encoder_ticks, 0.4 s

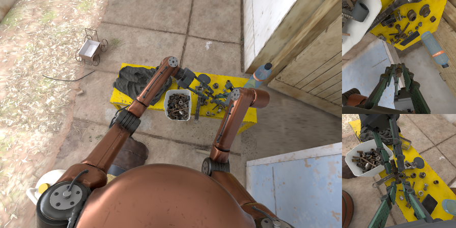R joints 42 -6 16 111 12 -111 113, 687 -186 613, 37 37 -85, 91 -35 24, 20. L joints 64 11 -17 62 86 -83 -113, 707 -128 625, -23 -87 -43, 67 -46 58, 31. Torso joints 157. Camera 250 8 1421, 36 5 -93, 15 -99 0
2528,1980,2227,3308,2190,786,3329,20,2776,2168,1852,2750,3032,1099,766,31,157

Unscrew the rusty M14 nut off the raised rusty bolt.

2528,1980,2228,3309,2191,786,3329,0,2774,2171,1845,2758,3033,1105,365,31,157
